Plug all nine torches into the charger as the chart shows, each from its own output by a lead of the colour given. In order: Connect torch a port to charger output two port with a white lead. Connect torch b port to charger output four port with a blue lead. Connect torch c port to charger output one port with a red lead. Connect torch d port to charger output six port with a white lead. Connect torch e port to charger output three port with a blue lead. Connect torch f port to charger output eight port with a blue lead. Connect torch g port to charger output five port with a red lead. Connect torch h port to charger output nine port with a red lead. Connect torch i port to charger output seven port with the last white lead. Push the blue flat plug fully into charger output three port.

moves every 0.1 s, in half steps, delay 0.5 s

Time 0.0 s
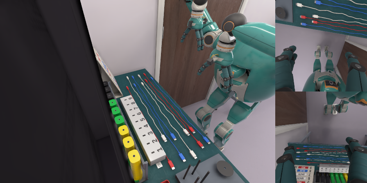C540 R577583457500600500548500412126t500425646i512574647m488574647e587530531 L581595379500600501451499587126t500575645i512426647m488426647e629553325

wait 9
L500498500t500499500i500501500m500501500
L500488500t500491500i500509500m500509500
L500480500t500488500i500512500m500512500
L502486501t500489500i500511500m500511500
Lt500492500i500511500m500511500
L500500500t500493500i500511500m500511500
Lt500494500i500511500m500511500
Lt500494500i500511500m500511500
Lt500494499i500511496m500511496
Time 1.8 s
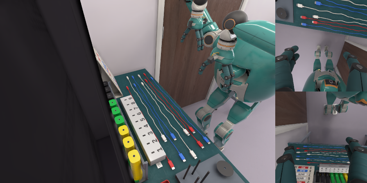C540 R577583457500600500548500412126t500425646i512574647m488574647e587530531 L581592379500600501451499587109t500564646i512438647m488438647e629552325

Lt500493499i500511492m500511492
R500496500t500506500i500494500m500494500 Lt500492500i500513486m500513486
R500484500t500512500i500488500m500488500 Lt500491497i500512487m500512487
R500480500t500511500i500489500m500489500 Lt500491494i500511492m500511492
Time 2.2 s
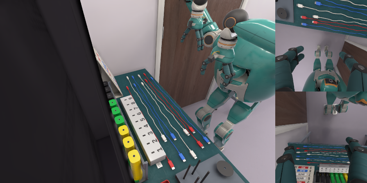C540 R577583457500600500548500412126t500425646i512574647m488574647e587530531 L581592379500600501451499587091t500557646i512449647m488449647e629552325

R500488500t500509499i500490499m500490499 Lt500491490i500510497m500510497
Rt500507500i500489500m500489500 Lt500487487i500506499m500506499
Rt500506500i500489500m500489500 Lt500489490i500506500m500506500
Rt500506500i500488500m500488500 Lt500492494i500505500m500505500
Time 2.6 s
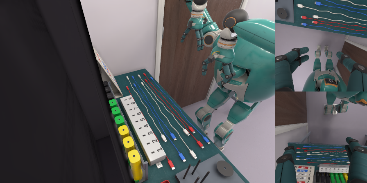C540 R577581457500600500548500412119t500431646i512567647m488567647e587529531 L581592379500600501451499587062t500546645i512467634m488467634e629552325

Rt500507500i500489500m500489500 Lt500495498i500505500m500505500
Rt500507500i500489500m500489500 Lt500495500
Rt500508500i500488500m500488500 Lt500494500
R500496500t500509500i500488500m500488500 L500496500i500501499m500501499
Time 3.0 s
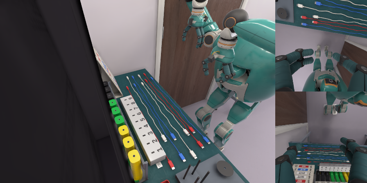C540 R577580457500600500548500412097t500441646i512555647m488555647e587529531 L581592379500600501451499587040t500533633i512476631m488476631e629552325

R502484501t500509500i500488500m500488500e523472500 L500482500t500495498i500503498m500503498e496498502
R503468500499500502500t500509500i500488500m500488500e541444499 L502464501499500502500t500500499i500501500m500501500e495488503
R503454500t500509500i500488500m500488500e551428497 L503452502t500497498i500503499m500503499e499474507
R503444502499500502500t500512500i500487500m500487500e553424494 L502444501499500502500t500499501i500498501m500498501e503466510
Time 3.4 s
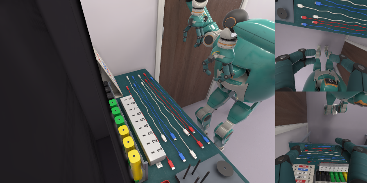C540 R577580457500600500548500412076t500449646i512542647m488542647e587529531 L581592379500600501451499587028t500526630i512481631m488481631e629552325

R502446501t500512500i500494500m500494500e551426494 L502446501e504462511
R502454501499500502500t500513500i500494500m500494500e545430492 L502452501499500502500e510460510
R502458501t500513500e537434491 L500458500e513458510
R502458501t500503499i500496499m500496499e528440494 L502458501e516456512
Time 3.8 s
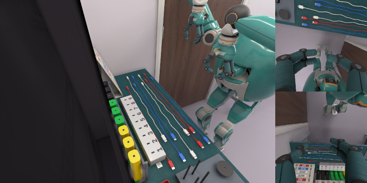C540 R577575457500600500548500412051t500460646i512528647m488528647e595519530 L581586380499600500451499587022t500522628i512483630m488483630e629548326

R500460500t500510496i500490497m500490497e514448496 L502460501e517460514
R500464500t500503500i500499500m500499500e507452498 L500464500e518462516
R498468499t500506499i500497499m500497499e502456497 L498468499e521464519
R495476496501500498500t500513496i500492497m500492497e502458491 L497480498501500498500e521470522
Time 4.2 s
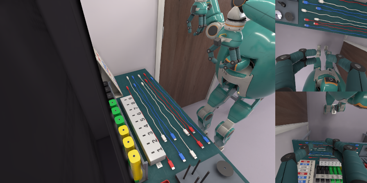C540 R578563458498600499548500412027t500474646i512518647m488518647e605503529 L581574380498600499451499587022t500520629i512481630m488481630e631539329

R492494497502500497500t500501500i500501500m500501500e496472486 L494500498502500497500e514488518
R492506497t500497502i500505502m500505502e492490491 L494512498502500497500
hold
R500500500500500500500i500504501m500504501 L498498499
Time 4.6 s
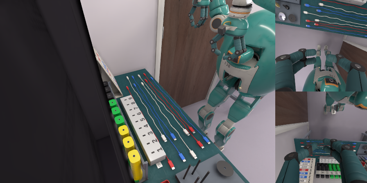C540 R578554458498600499548500412013t500482644i512513646m488513646e607492528 L582565380498600499451500587022t500520629i512481631m488481631e635530333

hold
hold
B502502500
R500498500 B510507500
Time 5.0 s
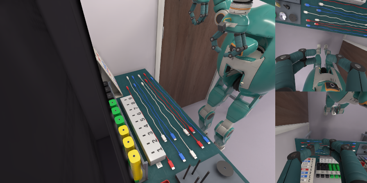C540 R576553457500600501548500412013t500484645i512514646m488514646e606488525 L581566379501600501451499587022t500520629i512481631m488481631e636530335

B521514499
B531521498
B539527498
B543531498
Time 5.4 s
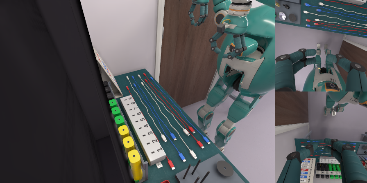C540 R577553457500600500548500412015t500483645i512516646m488516646e606489525 L581565379500600501451499587022t500520629i512481631m488481631e636529335

B545532498
B544531498
B540528498
B534523499
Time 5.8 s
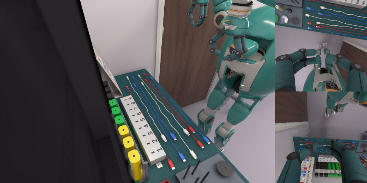C540 R571553447500600500548500412015t500483645i512516646m488516646e600489512 L575565369500600500452499588022t500520629i512481631m488481631e629529321

B526517499
B515510499
hold
hold
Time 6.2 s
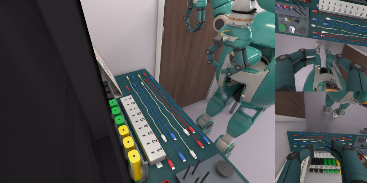C540 R561553425500600500547500412015t500483645i512516646m488516646e590489491 L564565347500600501452499588022t500520629i512481631m488481631e618529300

hold
hold
hold
hold
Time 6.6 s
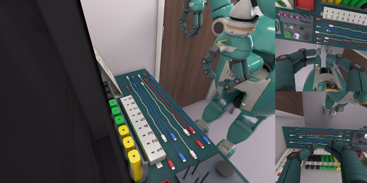C540 R555553414500600501547501412015t500483645i512516646m488516646e586489483 L557565336500600501452499588022t500520629i512481631m488481631e613529292

hold
hold
hold
hold
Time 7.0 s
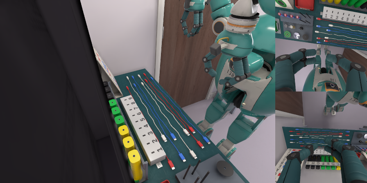C540 R556553416500600500547500412015t500483645i512516646m488516646e586489484 L558565338500600501452499588022t500520629i512481631m488481631e613529293

hold
R501500498498498499500
R504500495494496498500
R506500492489494494500
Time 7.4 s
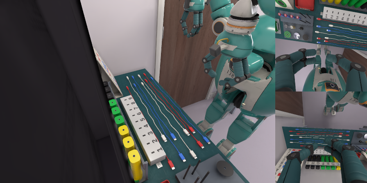C540 R556553416500600500547500412015t500483645i512516646m488516646e586489484 L558565338500600501452499588022t500520629i512481631m488481631e613529293

R510500487486490492500e497508513
R512500481479486491500e496510518
R513498477475484490500e493514525
R515494474469480488500e491518528
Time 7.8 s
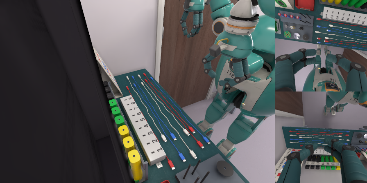C540 R556553415501600499548499412015t500483645i512516646m488516646e585489484 L558565338500600501452499588022t500520629i512481631m488481631e613529293

R515492471464480487500e488524531
R516486467456478488500e487530536
R516478464452478490500e486534540
R514468463448478492500e483538540
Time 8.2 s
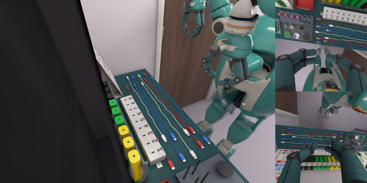C540 R558553411507599486555485418015t500483645i512516646m488516646e584491488 L558565337500600501452499588022t500520629i512481631m488481631e614529293

R510460462442480493500e482544542
R504452465437484496500e483550545
R496442469434488499500e483554545
R489434476432494502500e485558544
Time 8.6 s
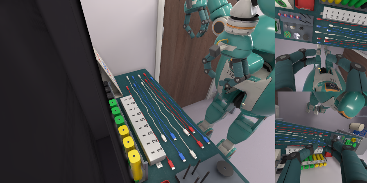C540 R562550404520590460564457436015t500483645i512516646m488516646e582497496 L558565338500600501452499588022t500520629i512481631m488481631e613529293

R478434483431500504500e482566542
R465430490429508506500e482574542
R453432501434516507500e485576539
R443440511438522507500e486580534
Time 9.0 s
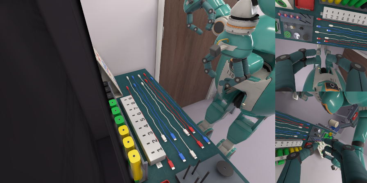C540 R563540395530563428569434471015t500483645i512516646m488516646e578508505 L558565338500600501452499588022t500520629i512481631m488481631e613529293

R431450520442530506500
R421466527449536503500
R418482533459540501500e488592519
R414504534470544497500e490592515
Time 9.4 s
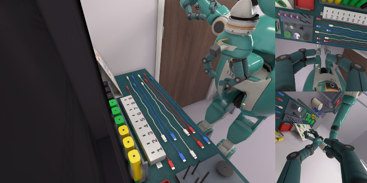C540 R556522391524515404573432508015t500483645i512516646m488516646e575523514 L558565338500600501452499588022t500520629i512481631m488481631e613529293

R404530534480546487500e491600508
R404556529493544474500
R411582522504540462500e494596495
R425602515510532455500e493588487
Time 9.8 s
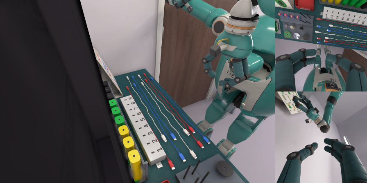C540 R541513396502481402578439514015t500483645i512516646m488516646e572542519 L558565338500600501452499588022t500520629i512481631m488481631e613529293

R440608509514526447500e492570484
R450606509513524441500e492552484
R460608512514522437500e492542484
R472608513513520439500e492536481
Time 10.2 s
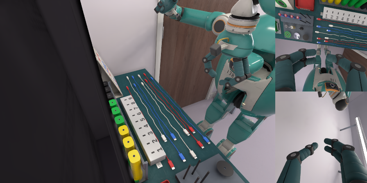C540 R519521403466472410570429495015t500483645i512516646m488516646e570562520 L558565338499600501452499588022t500520629i512481631m488481631e614529293

R483606515513520441500e492534481
R494604513514520443500e490532480
R504600514516518447500e490530480
R514594514517516450500e492528478
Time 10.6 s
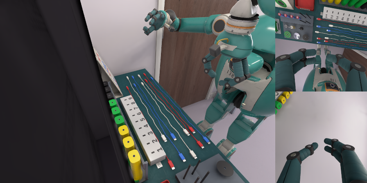C540 R505549406442504419527407476015t500483645i512516646m488516646e568576516 L558565338500600501452499588022t500520629i512481631m488481631e613529293

R522588514517516452500e492528478
R528576517518514458500e492524481
R530572516518512461500e492522481
R532562515517512465500e492520481
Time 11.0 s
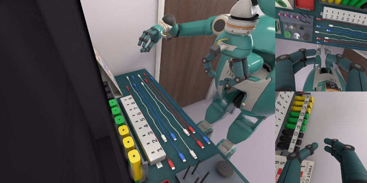C540 R504573410440537429482408467015t500483645i512516646m488516646e567583512 L558565338499600501452499588022t500520629i512481631m488481631e613529293

R530552516515512468500e494516482
R525546520515514471500e494514485
R517536524514518476500e493510487
R511528524512522479500e493506489
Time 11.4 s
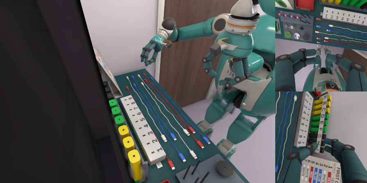C540 R509590413449561440452422461015t500483645i512516646m488516646e565589508 L558565338500600501452499588022t500520629i512481631m488481631e613529293

R507522523509522482500e493502492
R504514521507520488500e495500493
R501510518507516491500e495500496
R500506513505512494500
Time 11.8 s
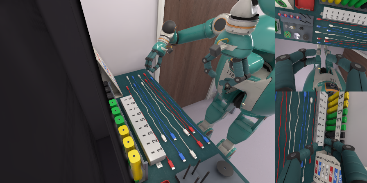C540 R515601417459578453432440459015t500483645i512516646m488516646e564593504 L558565338500600501452499588022t500520629i512481631m488481631e613529293

R501504508502508497500
hold
hold
hold
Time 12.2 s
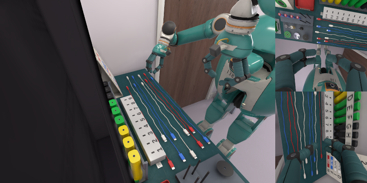C540 R517606423463586465418452468015t500483645i512516646m488516646e563593503 L558565338500600501452499588022t500520629i512481631m488481631e613529293

hold
L501504506503500500500
L503512512508500496500
L504520521514498496500
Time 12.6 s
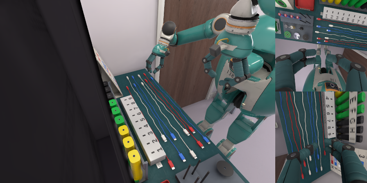C540 R517607424463587467416453471015t500483645i512516646m488516646e563593503 L558565338500600501452499588022t500520629i512481631m488481631e613529293

L506524528518496494500e499516494
L507528536523496490500e499518494
L511532544530494488500e498526493
L515534552535492484500e499534492
L517532559539490482500e500540490
L517528566544486479500e500544490
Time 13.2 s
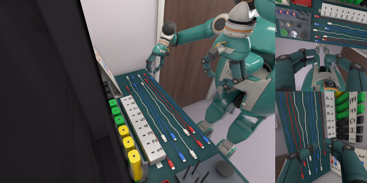C540 R517607424463587467416453471015t500483645i512516646m488516646e563593503 L559569342503599510451493587022t500520629i512481631m488481631e613532292

L517524569548482474500e501550488
L517516572550478468500e504556488
L516508571553474465500e507560491
L511498570557468460500e511564489
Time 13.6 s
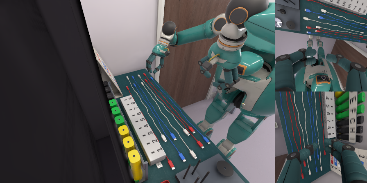C540 R517606424463587467417453471015t500483645i512516646m488516646e563593503 L562575352512594531445480581022t500520629i512481631m488481631e613539290

L502488565558464452500e513566490
L491484554559462445500e516574492
L475478541561458439500e521576493
L462480526560456433500e527576495
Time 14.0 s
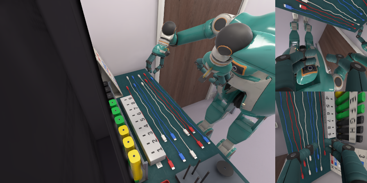C540 R517607424463587467416453471015t500483645i512516646m488516646e563593503 L567579369523573565428467562022t500520629i512481631m488481631e613551288

L450492509559454425500e531580496
L438504492557454418500e537580498
L429528477556454409500e539582502
L427544470554458405500e540576504
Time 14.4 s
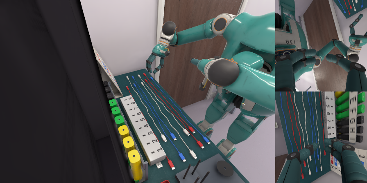C540 R517606424463587467417453471015t500483645i512516646m488516646e563593503 L566574383520529594405481526022t500520629i512481631m488481631e616565286

L439544475550464404500e535558504
L450526486544474408500e524532501
L450496486545480411500e508508499
L440472476544480415500
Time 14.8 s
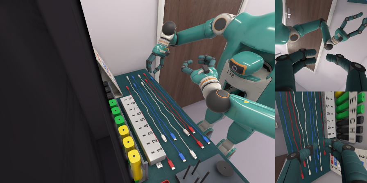C540 R517607424463587467417453471015t500483645i512516646m488516646e563593503 L553573384487483598407537494022t500520629i512481631m488481631e624583286

L436462465545480416500
L443462463548484416500
L458470469550488414500
L477474477548488416500
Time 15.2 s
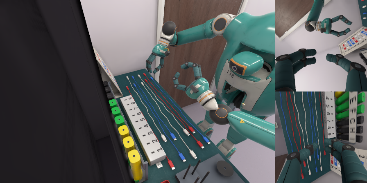C540 R517606424463587467417453471015t500483645i512516646m488516646e563593503 L539579379447475581458591501022t500520629i512481631m488481631e629590286

L492478484549490419500e488486503
L504474488547492420500e484476500
L513466490546492422500e483472502
L527466495542494427500e483474502
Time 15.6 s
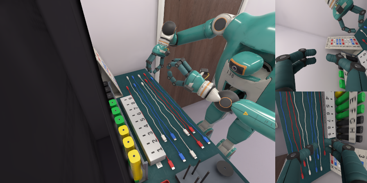C540 R517607424463587467417453471015t500483645i512516646m488516646e563593503 L524572371425495565527589538022t500520629i512481631m488481631e625585286

L534478499530496432500e483472502
L531514499507498439500e479472504
L522558497478502450500e475470509
L516592490457508458500e473468512
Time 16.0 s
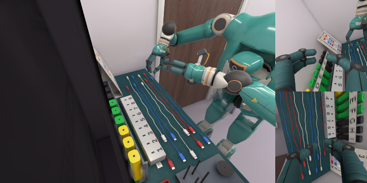C540 R517607424463587467417453471015t500483645i512516646m488516646e563593503 L524567368424517562562547563022t500520629i512481631m488481631e622581287

L517600478448514466500e475468513
L522596469446516468500e477468513
L527580463451516469500e477470513
L528566458455514470500e479470514
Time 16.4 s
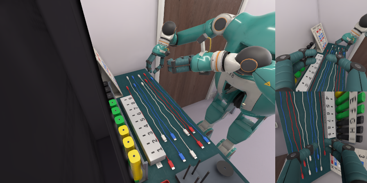C540 R517607424463587467416453471015t500483645i512516646m488516646e563593503 L531568367436543564572504569022t500520629i512481631m488481631e618575288

L529556457458514472500e480474512
L531540458463514473500e483474512
L529532459467512474500e486478512
L525522461472510478500
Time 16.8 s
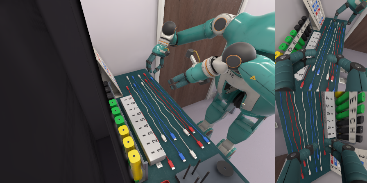C540 R517606424463587467417453471015t500483645i512516646m488516646e563593503 L536589361458579545580509559022t500520629i512481631m488481631e613569290

L524518466475510480500
L521512470480508484500
L517506475483506486500
L513504480487504487500
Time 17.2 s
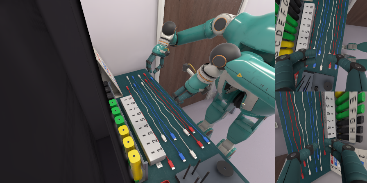C540 R517607424463587467416453471015t500483645i512516646m488516646e563593503 L544601351480595522588507547022t500520629i512481631m488481631e610564293

L508502486492502491500
L505502494495502496500
hold
L501500498
